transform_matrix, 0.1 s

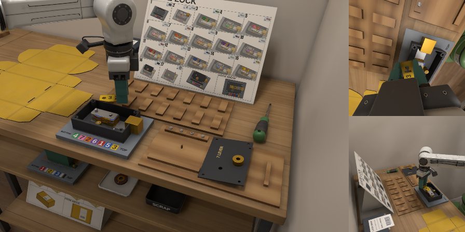R 704 85 942, 1 0 -100, -87 -50 -1, 31. Base. Camera 155 -299 1368, 74 31 -60, 41 -91 4
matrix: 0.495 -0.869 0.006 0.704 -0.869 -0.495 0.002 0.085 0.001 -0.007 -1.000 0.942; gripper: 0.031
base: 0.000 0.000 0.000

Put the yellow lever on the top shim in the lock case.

matrix: 0.202 -0.979 -0.002 0.674 -0.979 -0.202 0.002 0.089 -0.003 0.001 -1.000 0.941; gripper: 0.000
